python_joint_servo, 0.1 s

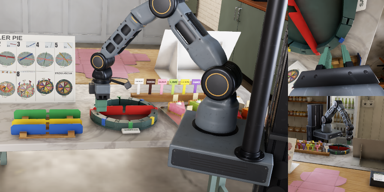R joints 11 38 104 0 38 142, 506 -90 81, 0 0 -100, -45 89 0, 30. Torso joints 524. Base. Camera 0 1353 721, 21 -91 -36, -96 -26 8
arm.servo_j([0.197, 0.663, 1.818, -0.009, 0.661, 2.483])
arm.gripper.move(0.030)
torso.move(0.524)
base.move(0.000, 0.000, 0.000)

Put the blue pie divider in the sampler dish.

arm.servo_j([0.082, 0.728, 1.693, -0.001, 0.720, 2.592])
